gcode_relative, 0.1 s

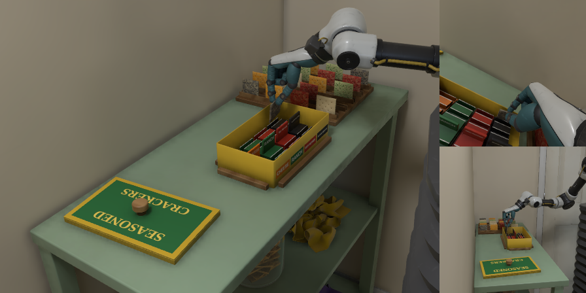R 464 -406 90, 23 12 -96, 93 -31 19, 0, tips 16 38 124, 17 53 126, 6 45 63, -10 43 56, -22 42 50. Base. Camera 186 629 589, 33 -80 -50, -93 -35 -5

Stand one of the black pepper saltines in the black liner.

G91 G1 X-0.2 Y-1.2 Z0.5 A0.0 B0.5 C-1.5 S0.5
